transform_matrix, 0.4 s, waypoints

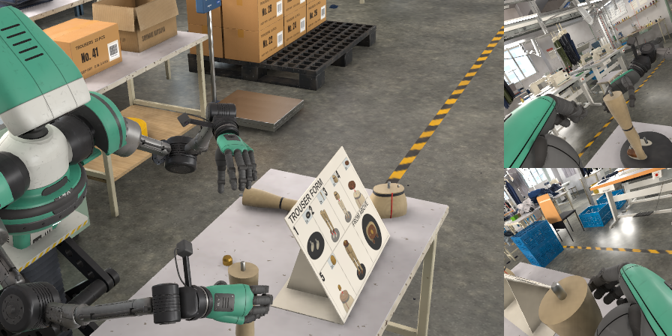R 670 -65 227, -26 82 -51, 95 30 -1, 73, tips 15 3 124, 21 91 126, 4 91 125, -13 90 122, -27 90 109. L 511 160 322, 23 -48 -84, -70 52 -49, 96, tips 15 12 123, 21 -106 124, 4 -106 125, -13 -107 122, -28 -104 102. Base. Camera 1270 -1077 1103, -44 78 -45, 88 47 -3
right matrix: -0.150 0.953 -0.263 0.670 0.491 0.302 0.817 -0.065 0.858 -0.006 -0.513 0.227; gripper: 0.073; thumb: 0.015 0.003 0.124; index: 0.021 0.091 0.126; middle: 0.004 0.091 0.125; ring: -0.013 0.090 0.122; little: -0.027 0.090 0.109
left matrix: -0.678 -0.696 0.235 0.511 -0.703 0.521 -0.485 0.160 0.215 -0.494 -0.843 0.322; gripper: 0.096; thumb: 0.015 0.012 0.123; index: 0.021 -0.106 0.124; middle: 0.004 -0.106 0.125; ring: -0.013 -0.107 0.122; little: -0.028 -0.104 0.102
base: 0.000 0.000 0.000

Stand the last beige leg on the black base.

right matrix: -0.150 0.953 -0.262 0.689 0.491 0.302 0.817 -0.121 0.858 -0.006 -0.513 0.287; gripper: 0.082; thumb: 0.015 -0.001 0.124; index: 0.021 0.096 0.126; middle: 0.004 0.096 0.125; ring: -0.013 0.096 0.122; little: -0.028 0.096 0.107
left matrix: -0.678 -0.696 0.235 0.511 -0.703 0.521 -0.484 0.160 0.215 -0.494 -0.843 0.322
